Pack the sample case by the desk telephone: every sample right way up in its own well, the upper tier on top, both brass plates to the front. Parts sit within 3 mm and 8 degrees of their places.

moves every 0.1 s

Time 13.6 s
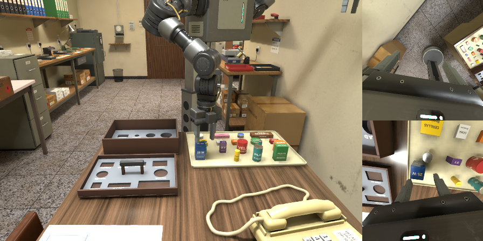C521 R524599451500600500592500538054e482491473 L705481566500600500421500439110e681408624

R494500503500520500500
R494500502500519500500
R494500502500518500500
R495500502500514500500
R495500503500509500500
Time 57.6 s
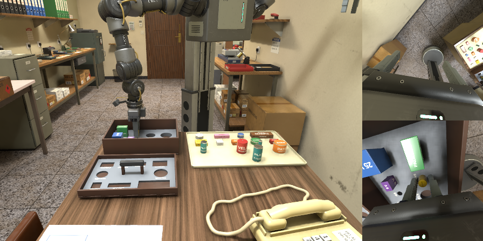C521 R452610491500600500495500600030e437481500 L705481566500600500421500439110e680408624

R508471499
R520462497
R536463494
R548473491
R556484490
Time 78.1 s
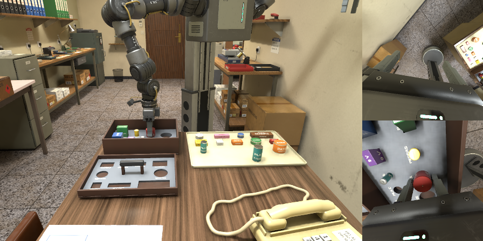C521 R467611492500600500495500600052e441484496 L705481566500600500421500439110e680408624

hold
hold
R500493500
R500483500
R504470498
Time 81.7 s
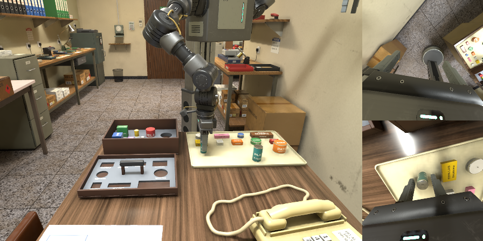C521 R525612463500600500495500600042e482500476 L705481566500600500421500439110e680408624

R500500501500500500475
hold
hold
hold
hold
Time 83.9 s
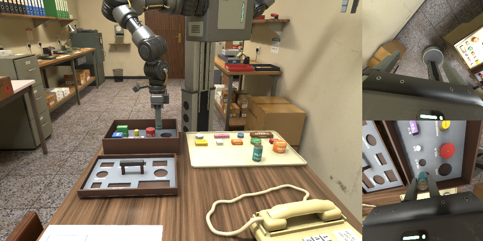C521 R477590472500600500494500600025e441478496 L705481566500600500421500439110e680408624

R483501503
R492500501
hold
R499500500
hold
hold
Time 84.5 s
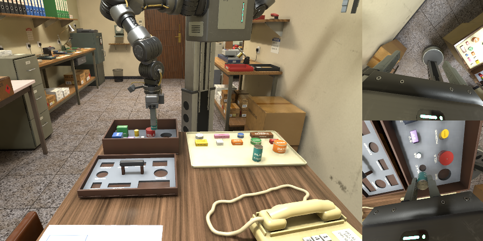C521 R474590472500600500495500600025e438477498 L705481566500600500421500439110e680408624

hold
R501508500
R501517500
R500527500
R500531500
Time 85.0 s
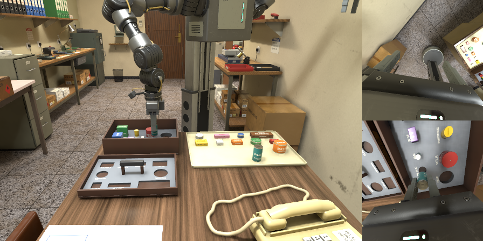C521 R474598472500600500495500600025e441480495 L705481566500600500421500439110e680408624

R499526500
R499518500e510507492
R500510501
R501505500
R500502501
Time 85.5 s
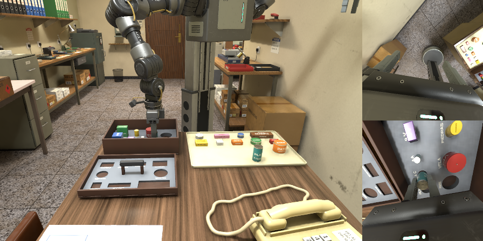C521 R474606472500600500495500600025e445484492 L705481566500600500421500439110e680408624

hold
hold
R500501500
R500503500
R500505500
R500506501
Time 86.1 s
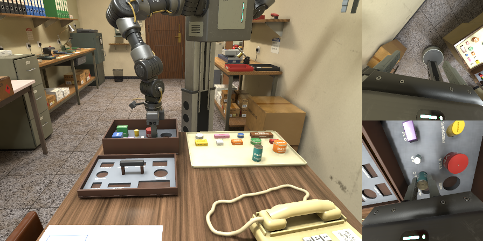C521 R474607472500600500495500600025e446485491 L705481566500600500421500439110e680408624

R500506501
R500505500
R500505500
R500506500
R500506501
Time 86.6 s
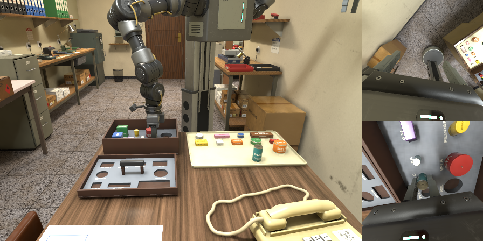C521 R474611472500600500495500600025e448487490 L705481566500600500421500439110e680408624

hold
hold
hold
R500500500500500500511
hold
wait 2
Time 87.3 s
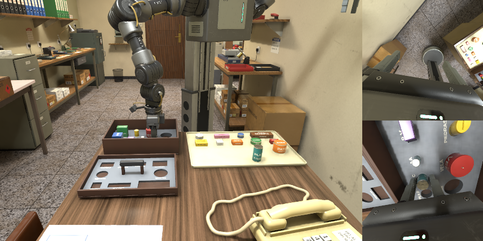C521 R474611473500600500495500600036e448488490 L705481566500600500421500439110e680408624

hold
hold
R501494500
R501483500
R510473499
R524467500
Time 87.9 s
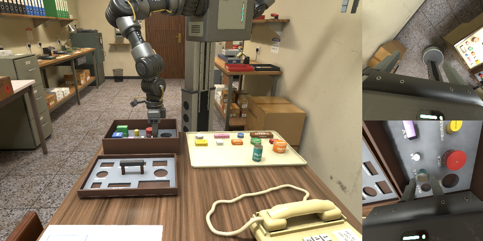C521 R477604472500600500495500600036e446484492 L705481566500600500421500439110e680408624

R539469499
R550477499
R556487498500500500532
R558494498
R558498498
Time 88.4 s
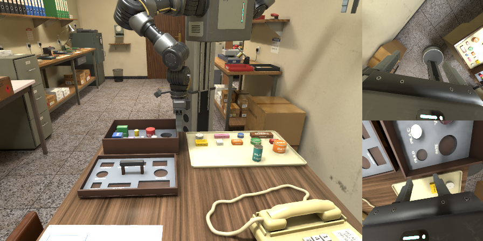C521 R500595472500600500495500600052e455485485 L705481566500600500421500439110e680408624

R558500498e547510475
R558502499
R558502499
R557503499
R558502498
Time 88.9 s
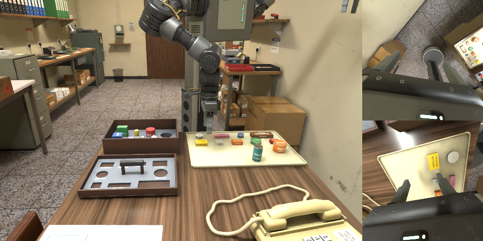C521 R532596470500600500495500600068e479491474 L705481566500600500421500439110e680408624

R557502498
R557502499
R558503499
R557503499
R558502499
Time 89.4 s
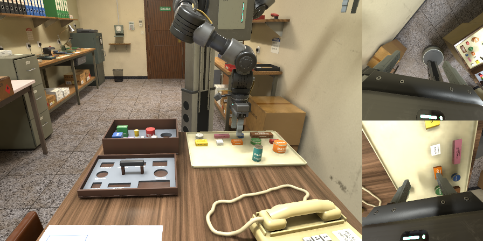C521 R559597470500600500495500600068e507496471 L705481566500600500421500439110e680408624

R558502499
R557502498
R557502498
R556502498
R556502499
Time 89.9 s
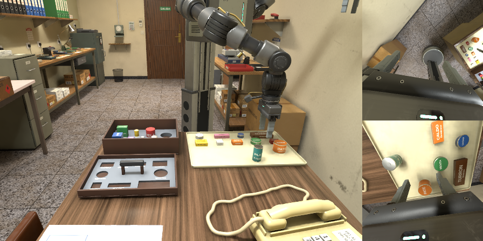C521 R591599468500600501495499600068e536499476 L705481566500600500421500439110e680408624

R548502499
R536501499
R523501499
R512500499
R505500499
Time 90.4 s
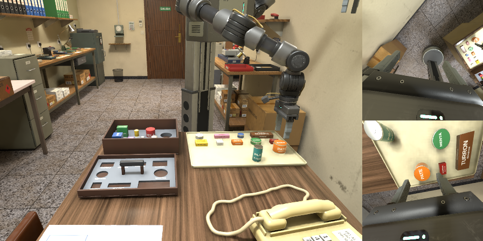C521 R605599468500600500495500600068e555500485 L705481566500600500421500439110e680408624

hold
hold
R500500500
hold
R500501500
R499508500
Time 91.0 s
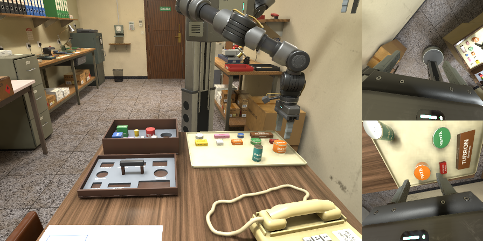C521 R606599468500600500495500600068e555500486 L705481566500600500421500439110e680408624

R499516500
R499524500
R501526501
R500522501
R500516500
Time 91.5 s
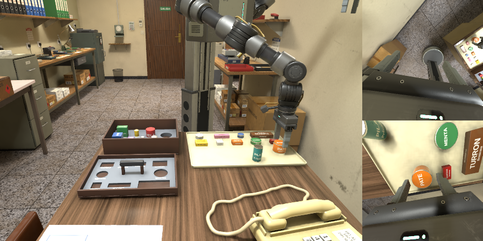C521 R605609468500600500495500600068e560507492 L705481566500600500421500439110e680408624

R500509499
R500506500
R500503500
hold
hold
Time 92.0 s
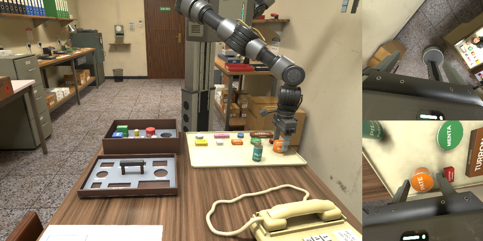C521 R605613468500600500495500600068e561510495 L705481566500600500421500439110e680408624

R500499500500500500475
hold
hold
hold
hold
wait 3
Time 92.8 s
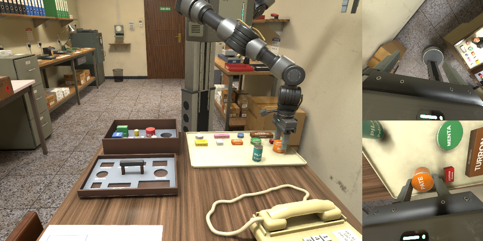C521 R605613468500600500495500600051e561510495 L705481566500600500421500439110e680408624

R498490501
R493480502
R478473503500500500500
R460473508
R449476509
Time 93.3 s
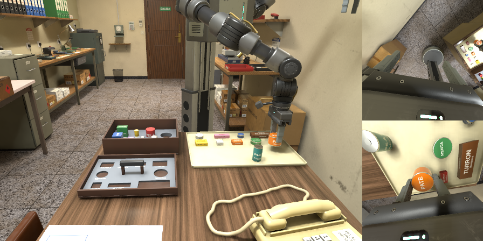C521 R598604470500600499495501600051e547503482 L706481566500600500421500439110e680408624

R444481511
R444485512
R444486512
R444487512
R443489512
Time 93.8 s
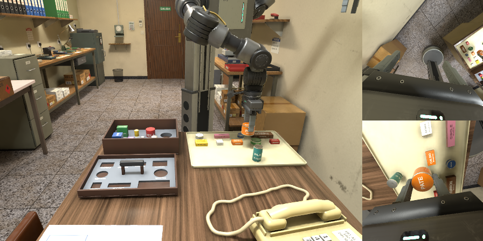C521 R570595475501600499495501600051e516497472 L705481566500600500421500439110e680408624

R441490512
R442491512
R443493512
R444495512
R443497512
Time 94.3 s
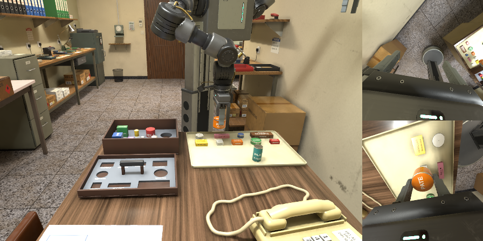C521 R540591482500600500495500600051e487493472 L705481566500600500421500439110e680408624

R444498511
R442499512
R443500511
R442500512
R443500512
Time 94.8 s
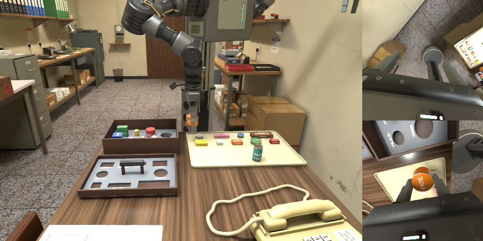C521 R511591488500600500495500600051e460488482 L705481566500600500421500439110e680408624

R444499512
R447499511
R457499509
R471500506
R484500503
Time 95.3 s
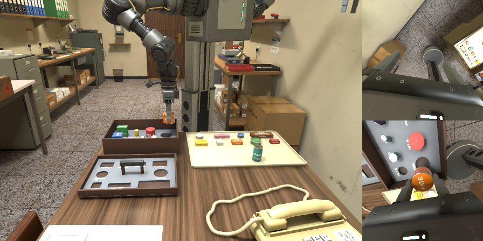C521 R487591493500600500495500600051e441480496 L705481566500600500421500439110e680408624

R491500502
hold
hold
R500499500
hold
hold
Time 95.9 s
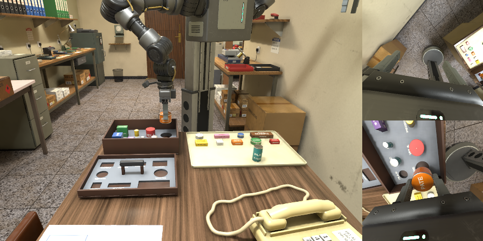C521 R485591493500600500495500600051e439479497 L705481566500600500421500439110e680408624

R500508500
R500518500
R501527500
R500531499
R500526500
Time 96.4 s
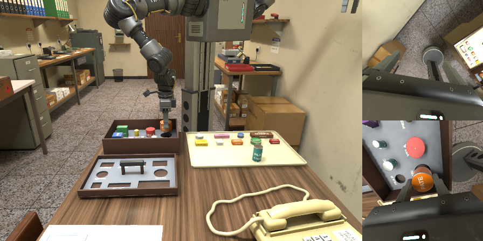C521 R485602493500600500495500600051e443484494 L705481566500600500421500439110e680408624

R500518500
R501509500
R500505501
hold
hold
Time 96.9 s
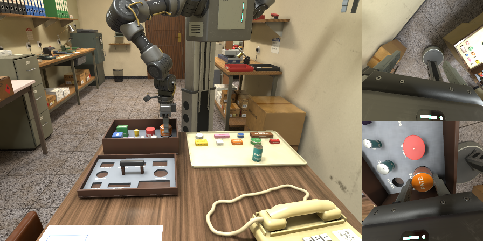C521 R485606493500600500495500600051e445488493 L705481566500600500421500439110e680408624

R500500500
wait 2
R500500501
R500503500
R500505500
R500506500
R500506500
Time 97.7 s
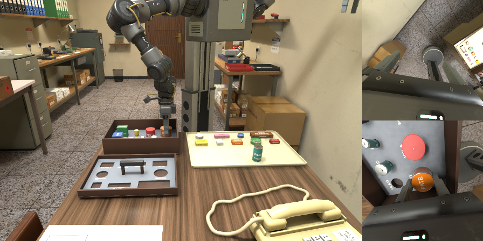C521 R485608493500600500495500600051e446489492 L705481566500600500421500439110e680408624

R500506500
R500505501
R500505501
R500505500
hold
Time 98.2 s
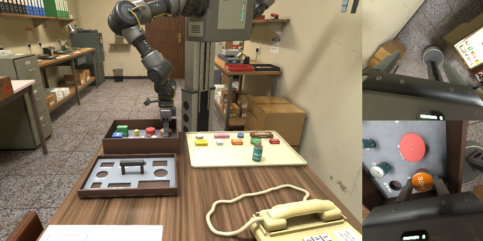C521 R485611493500600500495500600051e447491492 L705481566500600500421500439110e680408624

R500501500
hold
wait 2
R500500500500500500511
hold
hold
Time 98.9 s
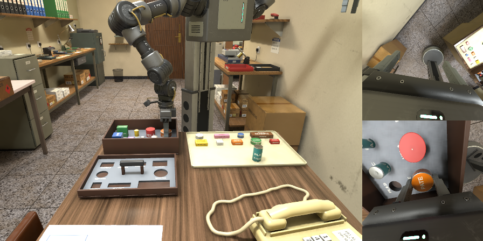C521 R485612493500600500495500600051e448491492 L705481566500600500421500439110e680408624

hold
hold
hold
R500494500
R500484500
R504471498
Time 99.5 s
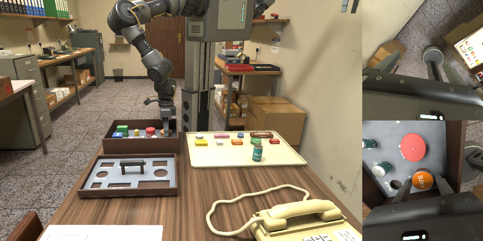C521 R485609493500600500495500600062e446490492 L705481566500600500421500439110e680408624

R512460495
R524458490
R536466484
R545478478501500501488e528504477
R550490475e540508471
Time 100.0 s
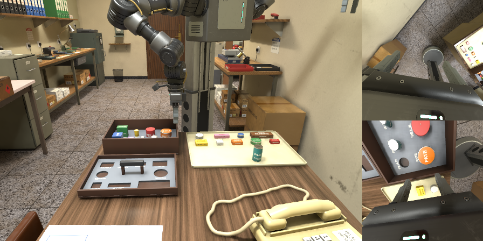C521 R498592487500600500495500600062e449485489 L705481566500600500421500439110e680408624

R552497475
R552501476
R551502476
R551503476
R551504477499500500500
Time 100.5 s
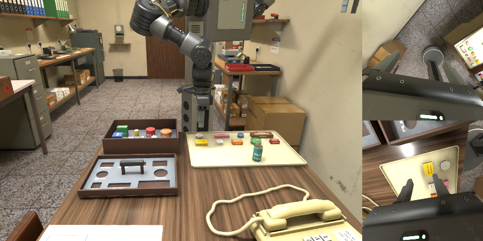C521 R524592474499600501495499600050e473491477 L705481566500600500421500439110e680408624

R553506476
R551507476e550508489
R550508476e553505491
R550507476e552507495
R550507476e555507498
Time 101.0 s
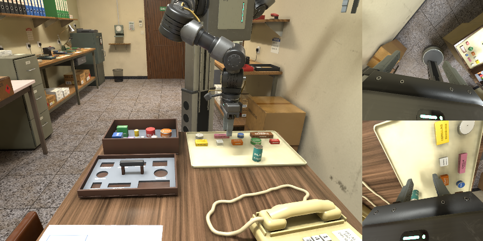C521 R551596461500600500495499600050e500495471 L705481566500600500421500439110e680408624

R550507477
R550507476
R543506480
R532505485
R519503491
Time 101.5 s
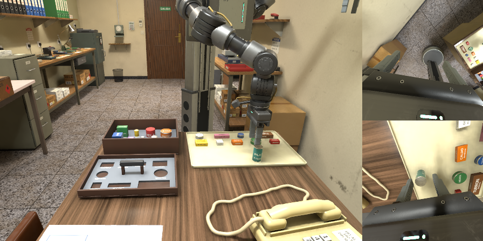C521 R573599451500600501495499600050e526499474 L706481566500600500421500439110e680408624

R510502495
R504500497
R501500499
hold
hold
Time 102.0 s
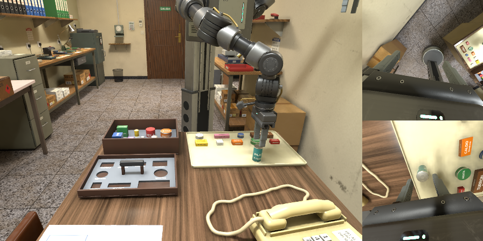C521 R576599449500600500495500600050e531499475 L705481566500600500421500439110e680408624

R500510500
R499519500
R499523501
R500519500
R500514500
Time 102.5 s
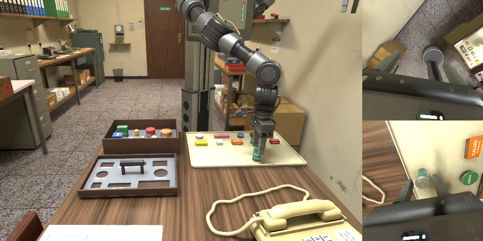C521 R576608449500600500495500600050e534504478 L705481566500600500421500439110e680408624

R500508500
R500503500
hold
hold
R500500500500500500475
hold
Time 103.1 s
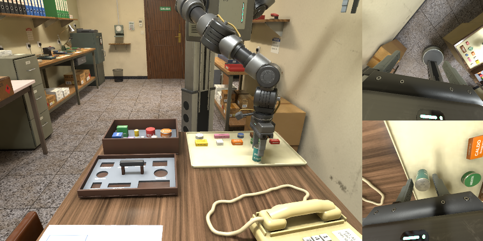C521 R576610449500600500495500600049e535506478 L705481566500600500421500439110e680408624

hold
hold
hold
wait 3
R499490501
R495480502
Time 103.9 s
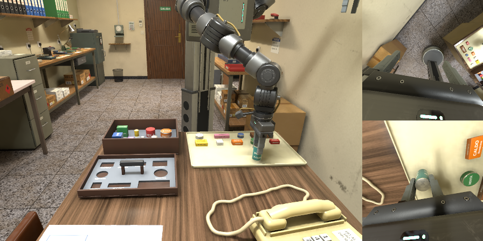C521 R576607449500600500495500600034e534505478 L705481566500600500421500439110e680408624

R481472504
R465472509
R454476512
R450481513
R449485514
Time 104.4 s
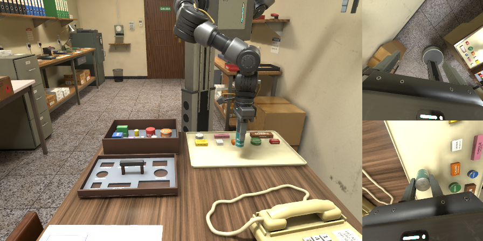C521 R556595455500600499495500600033e510496471 L705481566500600500421500439110e680408624

R449486514
R449486514
R448487514
R448489515
R447491514
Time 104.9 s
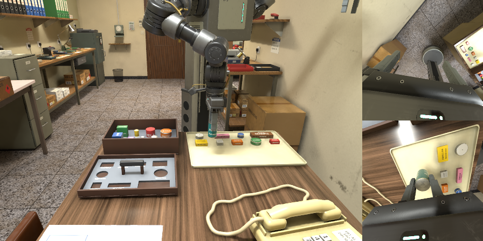C521 R530589462500600500495500600033e482490473 L705481566500600500421500439110e680408624

R446493514
R446495514
R447497515
R448499515
R448500514
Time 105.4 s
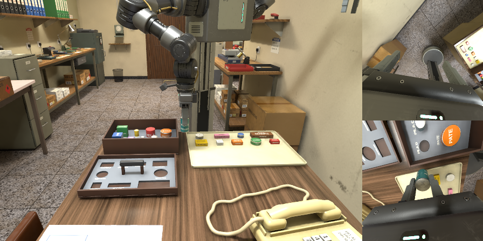C521 R503588469500600500495500600033e457485483 L705481566500600500421500439110e680408624

R452499513
R461499510
R475499507
R486499504
R493499502
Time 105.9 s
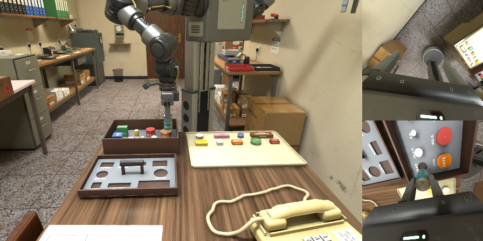C521 R488587473500600500495500600033e444480492 L705481566500600500421500439110e680408624

hold
R499500500
hold
hold
hold
R501508500
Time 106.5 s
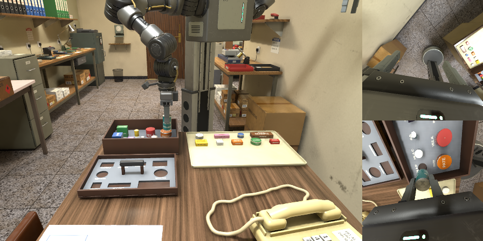C521 R487588473500600500495500600033e444480493 L705481566500600500421500439110e680408624

R501517500
R500527501
R500530500
R500526500
R500517500e508506495
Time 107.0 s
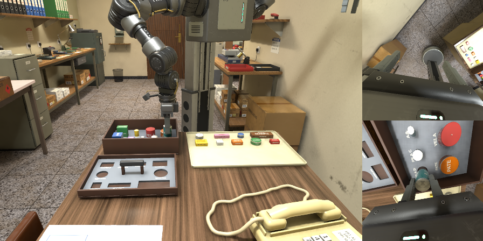C521 R488600473500600500495500600033e449486490 L705481566500600500421500439110e680408624

R499510501
R500505500
R500502501
hold
hold
R500501500
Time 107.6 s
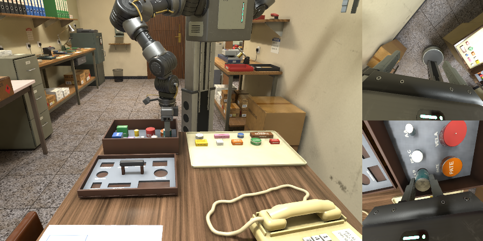C521 R488603473500600500495500600033e450487489 L705481566500600500421500439110e680408624

R500503500
R500505501
R500505500
R500505500
R500505500
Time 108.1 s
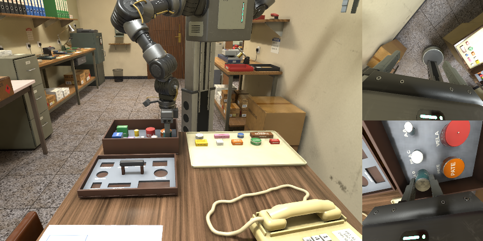C521 R488606473500600500495500600033e451488488 L705481566500600500421500439110e680408624

R500506501
R500506501
R500505500
hold
R500500500
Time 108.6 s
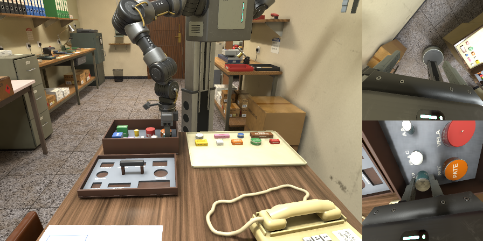C521 R488608473500600500495500600033e452490488 L705481566500600500421500439110e680408624

hold
hold
R500500500500500500511
hold
hold
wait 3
